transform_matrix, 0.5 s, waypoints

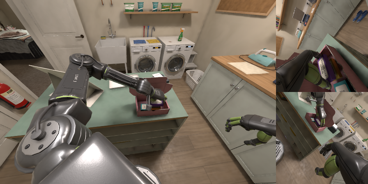R 467 -196 1018, -1 -1 -100, 38 93 -1, 49, tips 15 15 125, 24 79 125, 6 79 125, -10 40 66, -22 39 59. L 496 200 923, 25 23 -94, -67 74 0, 91, tips 14 6 125, 24 -101 125, 6 -100 126, -10 -43 56, -22 -42 51. Base. Head 37 44. Camera 89 50 1421, 57 43 -70, 60 -80 0
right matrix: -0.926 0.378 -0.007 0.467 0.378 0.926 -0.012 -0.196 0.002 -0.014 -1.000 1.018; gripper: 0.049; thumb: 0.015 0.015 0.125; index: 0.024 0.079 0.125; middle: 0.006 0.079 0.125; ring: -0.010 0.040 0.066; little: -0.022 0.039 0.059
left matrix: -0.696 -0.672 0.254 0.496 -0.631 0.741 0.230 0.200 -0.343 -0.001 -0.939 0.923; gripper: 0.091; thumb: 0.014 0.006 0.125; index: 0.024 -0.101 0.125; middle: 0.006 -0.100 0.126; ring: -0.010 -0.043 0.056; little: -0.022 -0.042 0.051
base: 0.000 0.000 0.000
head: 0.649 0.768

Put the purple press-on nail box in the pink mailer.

right matrix: -0.926 0.377 -0.008 0.466 0.377 0.926 -0.014 -0.196 0.002 -0.016 -1.000 1.017; gripper: 0.050; index: 0.024 0.078 0.125; little: -0.021 0.039 0.059
left matrix: -0.698 -0.668 0.258 0.496 -0.630 0.744 0.221 0.200 -0.340 -0.008 -0.941 0.894; gripper: 0.076; thumb: 0.015 -0.006 0.127; index: 0.024 -0.096 0.126; middle: 0.006 -0.092 0.126; ring: -0.010 -0.044 0.056
